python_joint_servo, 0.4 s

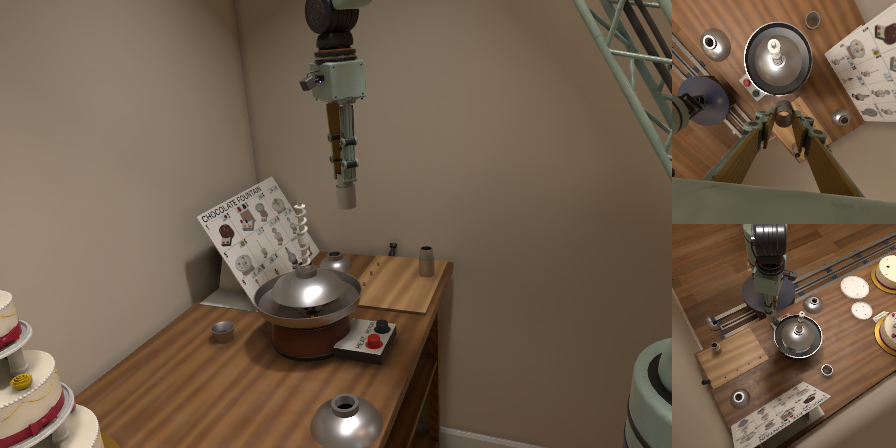R joints 28 27 94 -1 59 108, 704 -361 391, 0 -2 -100, 70 -71 1, 35. Torso joints 103. Camera 286 708 665, 37 -87 -33, -93 -36 -7
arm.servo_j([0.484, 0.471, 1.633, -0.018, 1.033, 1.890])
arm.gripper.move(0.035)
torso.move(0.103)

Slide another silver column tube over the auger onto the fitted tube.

arm.servo_j([0.384, 0.449, 1.539, -0.005, 1.154, 1.982])
arm.gripper.move(0.023)
